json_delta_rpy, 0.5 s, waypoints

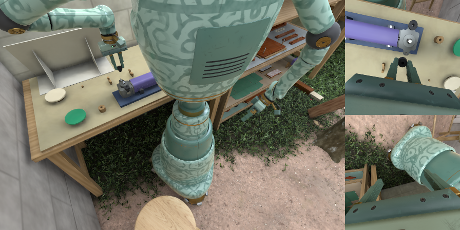R -23 -343 644, 11 44 -89, -53 78 32, 110. L 263 275 923, -8 -1 -100, -20 98 0, 23. Base. Camera -491 245 1408, 61 -19 -77, -31 -95 -1

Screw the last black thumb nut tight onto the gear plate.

{"right": {"position": {"x": 0.2, "y": -0.6, "z": -0.3}}, "left": {"position": {"x": 0.7, "y": -0.7, "z": 0.1}, "rotation": {"roll": 0.2, "pitch": 0.1, "yaw": -0.1}, "grip": 0.14}, "base": {"forward": -3.1, "left": 4.1, "turn_left": 1.6}}
